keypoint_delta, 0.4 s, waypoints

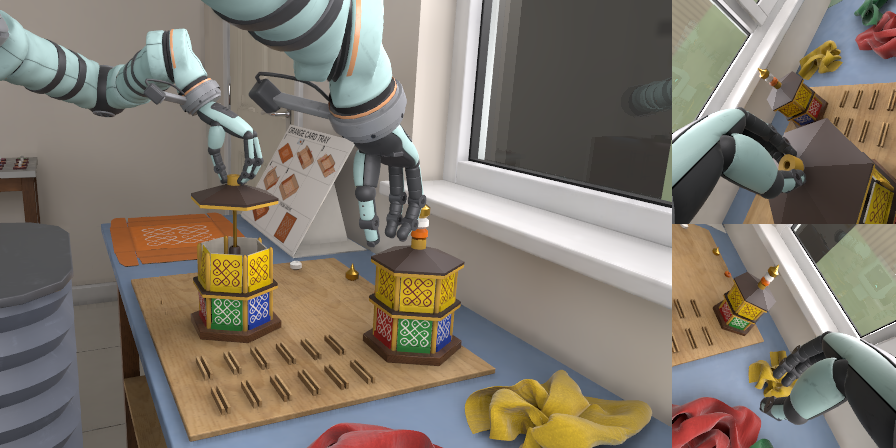R 52 145 551, 0 100 0, 65 0 76, 23, tips 12 21 105, 18 57 105, 4 57 105. L -151 160 903, 0 100 -1, -100 0 8, 14, tips 12 -25 104, 17 -51 105, 4 -52 105. Base. Camera 415, 1 25 97, 100 -3 0

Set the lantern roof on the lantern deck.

R500500500497500497503500503t500500500i500500500m500500500 L501530499513501500485501502t502482494i500511496m500506498 B500500500
